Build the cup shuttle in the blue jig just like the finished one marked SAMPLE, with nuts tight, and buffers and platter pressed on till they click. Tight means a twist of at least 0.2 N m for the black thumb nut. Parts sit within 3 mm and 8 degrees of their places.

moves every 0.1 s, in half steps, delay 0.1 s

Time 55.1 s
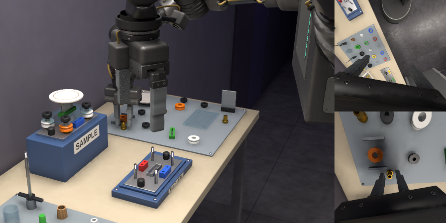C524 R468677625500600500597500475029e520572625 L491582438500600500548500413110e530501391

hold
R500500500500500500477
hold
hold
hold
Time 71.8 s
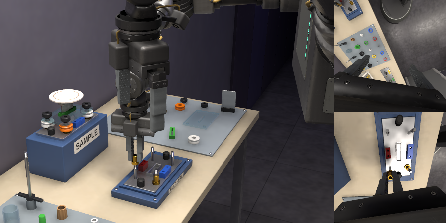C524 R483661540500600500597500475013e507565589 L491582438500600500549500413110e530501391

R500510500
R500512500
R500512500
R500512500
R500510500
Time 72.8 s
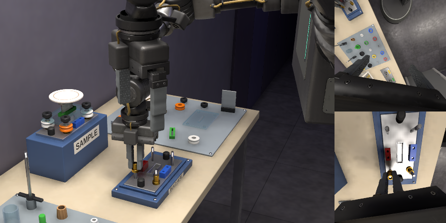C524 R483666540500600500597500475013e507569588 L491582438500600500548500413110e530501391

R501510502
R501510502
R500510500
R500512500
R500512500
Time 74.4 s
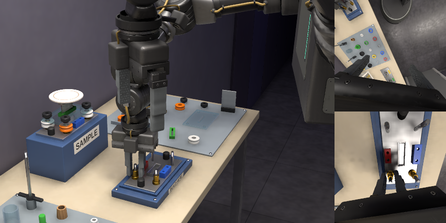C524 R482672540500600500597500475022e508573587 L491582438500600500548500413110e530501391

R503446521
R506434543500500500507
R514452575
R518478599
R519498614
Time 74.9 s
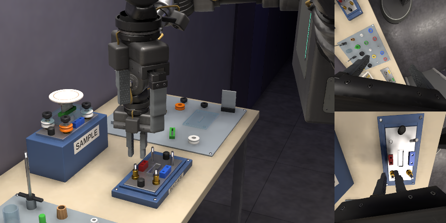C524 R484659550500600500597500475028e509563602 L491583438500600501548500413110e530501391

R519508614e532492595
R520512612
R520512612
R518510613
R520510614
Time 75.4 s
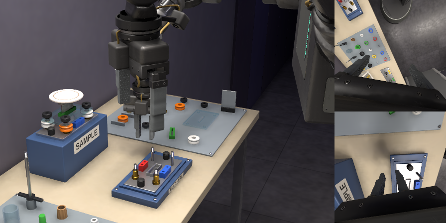C524 R488661576500600500597500475029e517563622 L491582438500600500548500413110e530501391

R520512614e548494573
R520512614
R517510611
R520510612
R520512612
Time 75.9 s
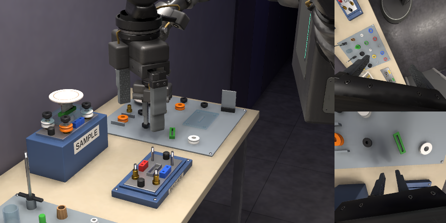C524 R492664605500600500597500475029e530562641 L491582439500600500548500413110e530501391

R520512614e550494548
R518512613
R518510613
R520512612
R519510610
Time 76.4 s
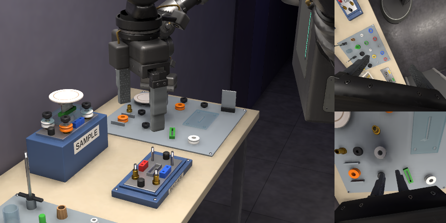C524 R497667636500600499597500475029e545562655 L491582439500600500548500413110e530501391

R518512604
R515512592
R510512566
R507512541
R504508518
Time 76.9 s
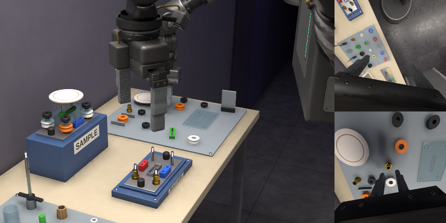C524 R501670657500600499597500475029e550563658 L491582439500600500548500413110e530501391

hold
hold
hold
R500508500
R498518501
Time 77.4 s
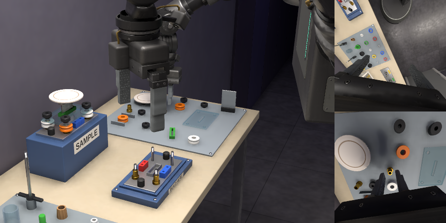C524 R501671659500600500597500475029e550564658 L491582438500600500548500413110e530501391

R498526501
R500526500
R500518500
R500510500
R500504500
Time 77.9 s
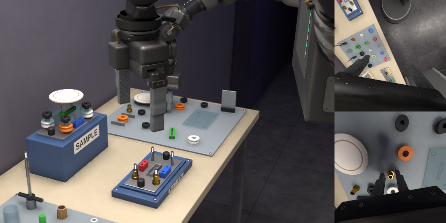C524 R501676660500600500597500475029e549568657 L491582438500600500548500413110e530501391

hold
R500500500
R500500500500500500478
hold
hold
R502500499
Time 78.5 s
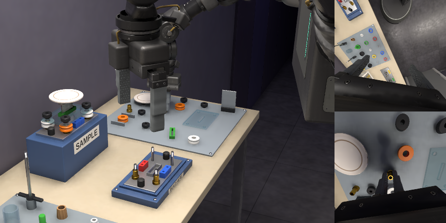C524 R501677660500600500597500475013e549568657 L491582438500600500548500413110e530501391

hold
hold
hold
R499486498e498482501
R500470491e502472505
R501460458
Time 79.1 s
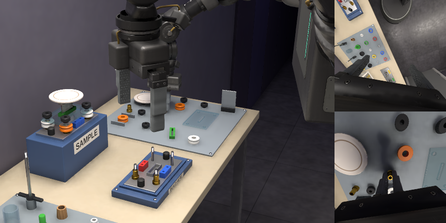C524 R501675659500600500597500476013e549565657 L491582439500600500549500413110e530501391

R505462423
R504468397
R505476388
R506482386
R505486388e463494475
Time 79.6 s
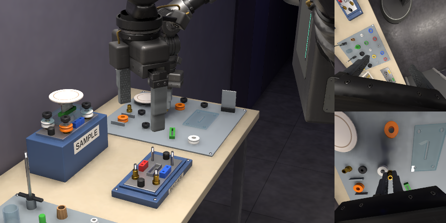C524 R502667638500600500597500475013e547562656 L491582438500600500549500413110e530501391

R506486386
R506484386
R506486386
R506486386
R506486386e439496442
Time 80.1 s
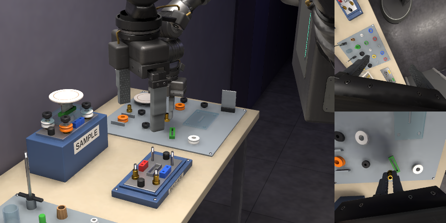C524 R503664613500600500597500475013e539561650 L491582438500600500548500413110e530501391

R506484387e438496436
R506484386
R506484386
R506486387
R506484387
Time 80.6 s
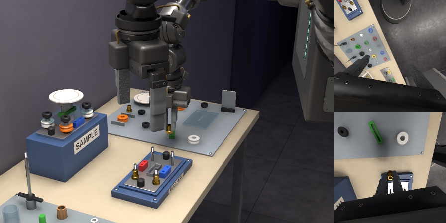C524 R505660581500600500597500475013e521562629 L491582438500600500549500413110e530501391

R505486395e450496413
R504490406
R503498433
R503502459
R502508484
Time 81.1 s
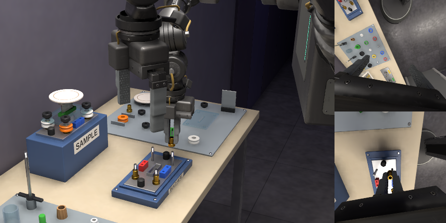C524 R506658559500600500597500475013e513562614 L491582438500600500549500413110e531501391

R500508496
R500508500
R500504500
hold
R500500500
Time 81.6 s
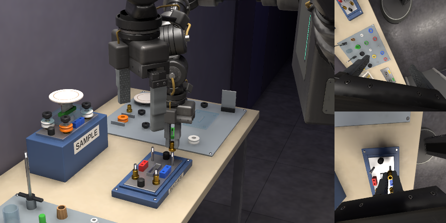C524 R507659557500600500597500475013e512564611 L491582439500600500548500413110e531501391

hold
hold
hold
R501500502
R501502502
R501506502
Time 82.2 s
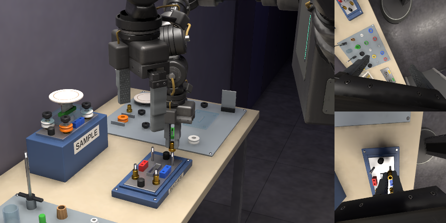C524 R507660557500600500597500475013e512564612 L491582438500600500549500413110e531501391

R501510502
R501512502
R502512499
R502512499
R500510500
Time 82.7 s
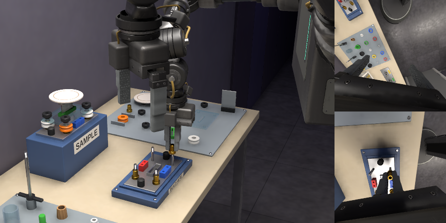C524 R507662558500600500597500475013e513565612 L491582438500600500549500413110e531501391

R500510500
R500510500
R500512500
R500512500
R501512502
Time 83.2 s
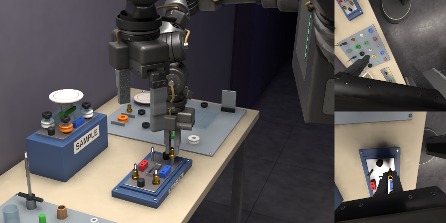C524 R507665558500600500597500475013e513568611 L491582438500600500549500413110e531501391

R501510502
R500510500
R500512500
R500512500
R500512500
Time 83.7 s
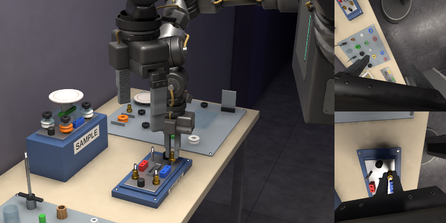C524 R507668558500600500597500475013e513570611 L491582438500600500548500413110e531501391

R500510500
R502510499
R500510500
R500510500
R500506500
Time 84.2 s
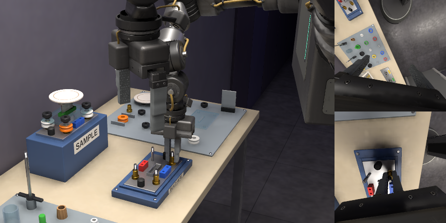C524 R507671558500600500597500475013e513572611 L491582438500600500548500413110e531501391

hold
hold
R501502502500500500510
hold
hold
hold
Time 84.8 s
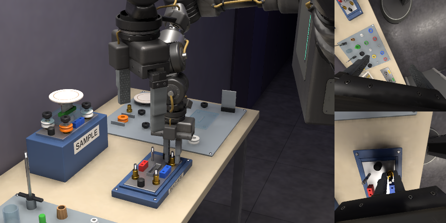C524 R507672558500600500597500475023e513573611 L491582438500600500548500413110e531501391

R500490500
R500474500
R498444501
R499414503e496430511
R492408526502500499506
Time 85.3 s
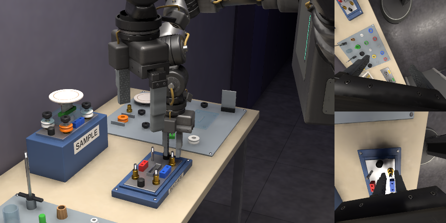C524 R507661558500600500597500475023e513565612 L491582438500600500548500413110e530501391

R480428562
R468462595
R463492609
R462514616
R461522614e542504564
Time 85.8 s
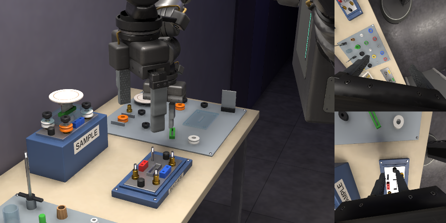C524 R499653580500600500597500475029e521557629 L491582439500600500548500413110e530501391

R463524613e541502556
R462522611e537504549
R462522611e533504540
R461522614
R461522614
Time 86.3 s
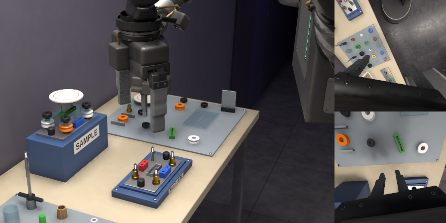C524 R490658605501600500597499475029e528558639 L491582438500600501549500413110e530501391

R463524613
R460522612
R461522609
R461522609
R462524611
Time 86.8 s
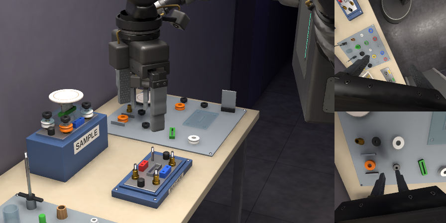C524 R480664633501600500597499475029e531561643 L491582438500600500548500413110e530501391

R461524609
R466524601500500500500
R472522580
R479520551501500502500
R486514528
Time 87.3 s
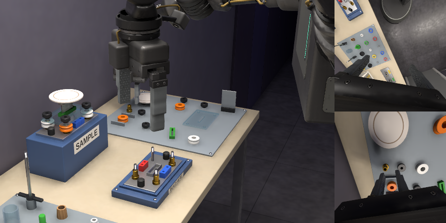C524 R472670658501600499597499476029e524573631 L491582439500600500548500413110e530501391

hold
hold
hold
hold
R498510501
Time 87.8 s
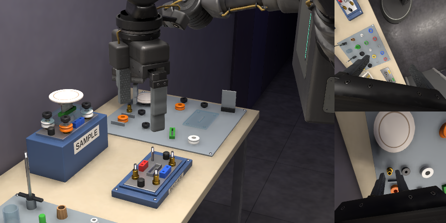C524 R471671660500600500597500475029e522579625 L491582439500600500548500413110e530501391

R496518502
R498526501
R497524499
R500520500
R500512500
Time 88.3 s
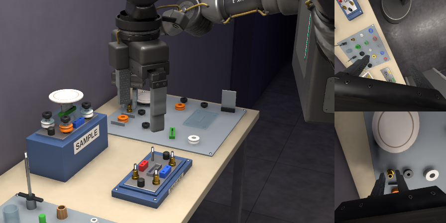C524 R470676660500600500597499475029e522585622 L491582438500600500549500413110e530501391

hold
R500502500
hold
R500500500500500500478
hold
hold
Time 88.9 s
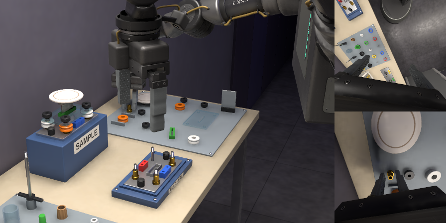C524 R470677660500600500597500475029e522587622 L491582438500600500548500413110e530501391

hold
hold
hold
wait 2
R500486500
R502474495
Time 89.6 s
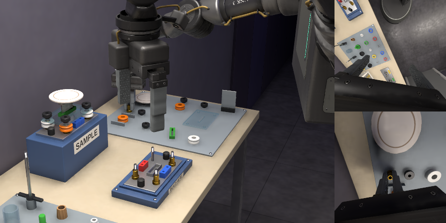C524 R470677660500600500597500475013e522587622 L491582438500600500548500413110e530501391

R508468474e500442533
R515470450e516430561
R515468432e531432574
R520472417
R523476400
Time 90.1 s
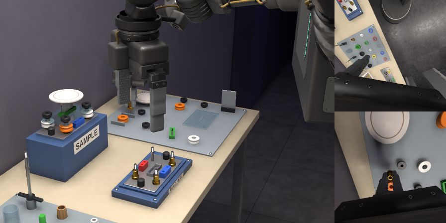C524 R473670650500600500597500475013e527571636 L491582438500600500548500413110e530501391

R522480394
R523482391e507480515
R525486390e499482503
R525486390e493488494
R526486392e488494488
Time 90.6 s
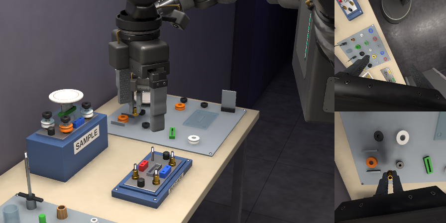C524 R478665626500600500597500475012e530567640 L491582438500600500549500413110e530501391

R526484392
R526486392
R524486393
R524486393
R524484393
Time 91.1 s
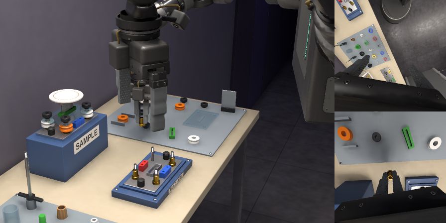C524 R485662599500600500597500475012e526566635 L491582438500600500549500413110e530501391

R523484391e461494443
R524486393e458478436
R522488402e462482436
R522492413e470494443
R514498439
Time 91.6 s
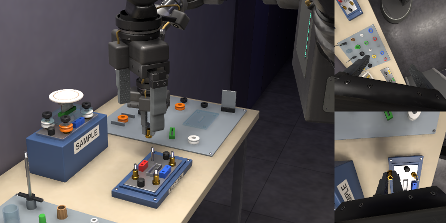C524 R491658572500600500597500475012e517564621 L491582438500600500548500413110e530501391

R509504465
R503506488
R501508497
R500506500
R500504500
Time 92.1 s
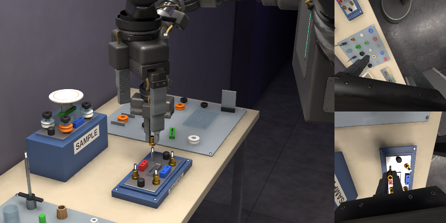C524 R493659564500600500597500475012e514565615 L491582438500600500548500413110e530501391

hold
hold
hold
hold
R503500501
R503502501
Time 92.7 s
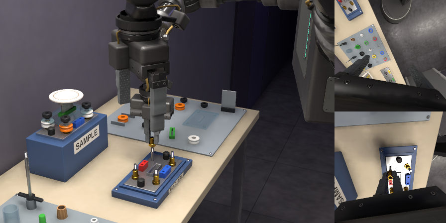C524 R493660564500600500597500475012e514566615 L491582438500600500548500413110e530501391

R502506499
R500510500
R500512500
R501510502
R500510500
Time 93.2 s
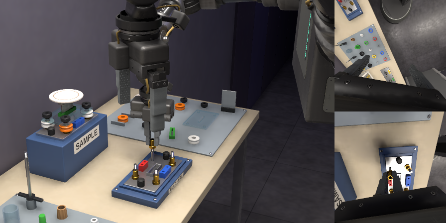C524 R493661564500600500597500475012e514567615 L491582438500600500548500413110e530501391

R500510500
R500512500
R500512500
R500512500
R502510499
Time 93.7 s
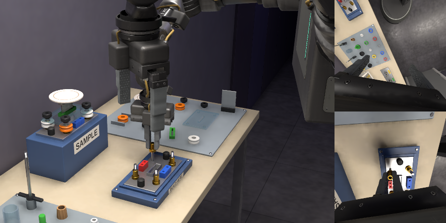C524 R493665564500600500597500475012e514570614 L491582438500600500548500413110e530501391

R502510499
R500510500
R500512500
R500510500
R500510500
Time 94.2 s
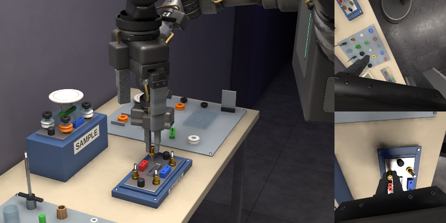C524 R493667564500600500597500475012e514572614 L491582438500600500548500413110e530501391

R500510500
R500512500
R500512500
R500512500
R500510500
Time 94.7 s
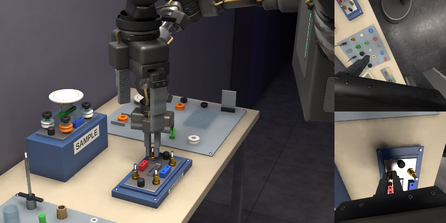C524 R493670564500600500597500475012e514573613 L491582438500600500548500413110e530501391

R501508502
hold
hold
R500502500500500500510
hold
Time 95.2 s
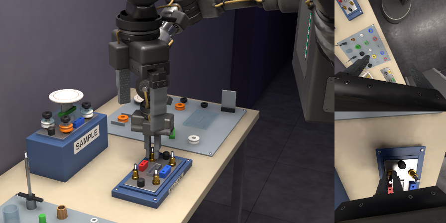C524 R493671564500600500597500475012e515574613 L491582438500600500548500413110e530501391

hold
hold
hold
R502490499
R503476501500500500528
R511462515
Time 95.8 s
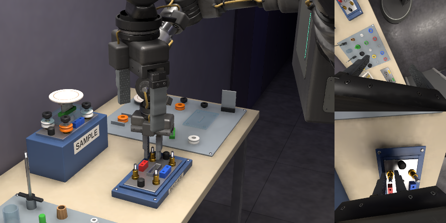C524 R493671564500600500597500475022e515573614 L491582438500600500548500413110e530501391

R527452536e513462543
R547464560e528468567
R561488578e542488578
R567508586e553504584
R569516590e560506585
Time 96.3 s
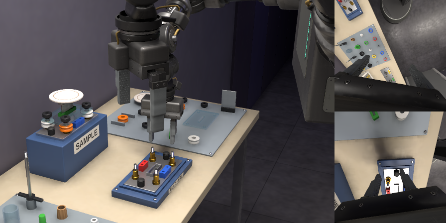C524 R501663574500600500597500475050e520568626 L491582438500600501548500413110e530501391

R567520586
R569522585
R565522581
R559524572
R543528553
